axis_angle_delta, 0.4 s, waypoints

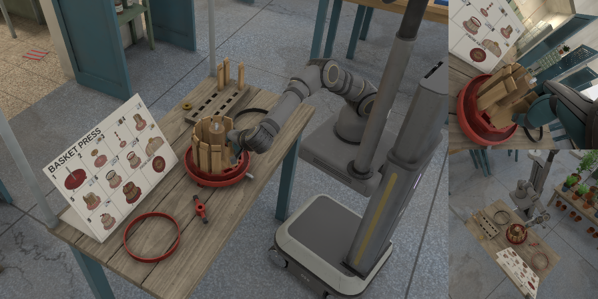R 261 454 177, 17 -15 -97, 94 -28 21, 10, tips 13 27 104, 18 50 105, 4 48 106. Base. Camera -365 1159 1108, 49 -52 -70, -73 -69 0

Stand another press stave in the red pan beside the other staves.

position: 1.0 0.9 -1.5; rotation: 0.34 -0.69 -0.64 0.7; gripper: 0.0; thumb: 0.0 0.5 -0.1; index: 0.0 -0.1 -0.1; middle: 0.0 -0.3 -0.1
base: 0.0 0.0 0.0
